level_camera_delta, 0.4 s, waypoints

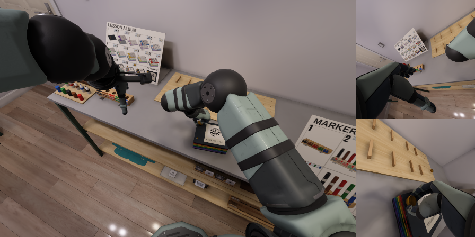R 103 589 452, -1 100 -2, 95 1 30, 18, tips 11 26 103, 20 57 105, 5 55 104, -8 36 48. L -148 305 322, 0 100 0, 21 0 -98, 81, tips 13 10 103, 18 -89 104, 3 -89 105, -11 -90 102. Base. Camera 1457, 0 77 63, 100 0 0

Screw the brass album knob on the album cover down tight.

R501499501501432501503t499499500i500501500m500502500r500500500 L500500500 B500500500
